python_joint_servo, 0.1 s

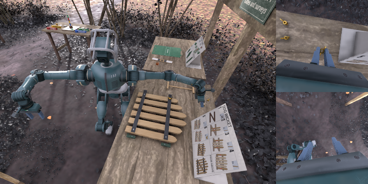R joints 127 73 -114 92 -79 101 19, 426 -448 142, -1 0 -100, -1 -100 0, 64. L joints 121 100 -99 68 -116 90 34, 278 787 107, 14 36 -92, 94 -35 0, 15. Torso joints 256. Base. Camera 1003 230 922, -73 3 -68, 2 100 2
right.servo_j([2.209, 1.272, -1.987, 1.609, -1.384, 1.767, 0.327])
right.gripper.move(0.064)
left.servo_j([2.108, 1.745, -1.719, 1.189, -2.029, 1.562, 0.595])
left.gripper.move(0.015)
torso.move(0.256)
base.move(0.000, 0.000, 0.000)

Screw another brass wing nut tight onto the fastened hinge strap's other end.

right.servo_j([2.206, 1.273, -1.988, 1.611, -1.386, 1.763, 0.327])
left.servo_j([2.106, 1.878, -1.685, 1.511, -2.041, 1.681, 0.753])
left.gripper.move(0.000)
torso.move(0.257)
